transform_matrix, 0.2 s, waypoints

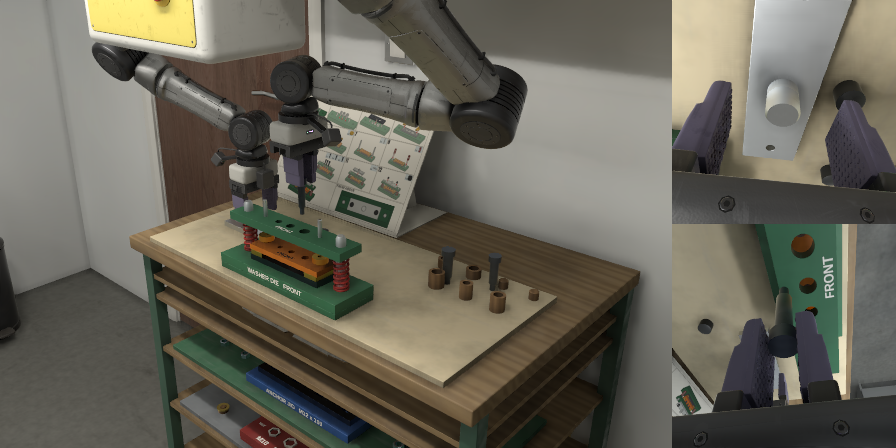R 197 -8 220, 0 0 -100, -100 1 0, 19. L 284 229 70, 0 0 -100, 100 -2 0, 66. Base. Camera -620 -875 635, 66 64 -39, 69 -73 -1
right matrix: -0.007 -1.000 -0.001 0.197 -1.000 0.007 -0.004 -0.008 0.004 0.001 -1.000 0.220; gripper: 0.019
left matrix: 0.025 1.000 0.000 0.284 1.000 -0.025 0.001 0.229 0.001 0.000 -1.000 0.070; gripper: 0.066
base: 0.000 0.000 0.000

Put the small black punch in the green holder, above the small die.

right matrix: -0.006 -1.000 0.000 0.179 -1.000 0.006 0.000 0.024 0.001 0.000 -1.000 0.213; gripper: 0.010
left matrix: 0.025 1.000 0.001 0.284 1.000 -0.025 0.000 0.228 0.000 0.001 -1.000 0.070
